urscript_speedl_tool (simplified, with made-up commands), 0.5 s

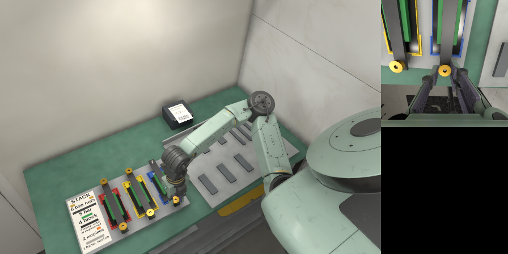R -18 954 517, 0 100 0, 82 0 57, 26. Base. Camera 1021, 3 73 68, 100 -4 0

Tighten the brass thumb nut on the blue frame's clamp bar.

speedl(in_tool([0.002, 0.001, 0.000, 0.00, 0.00, 1.86]), a=5)
rq_move(185)
set_base([0.000, 0.000, 0.000])
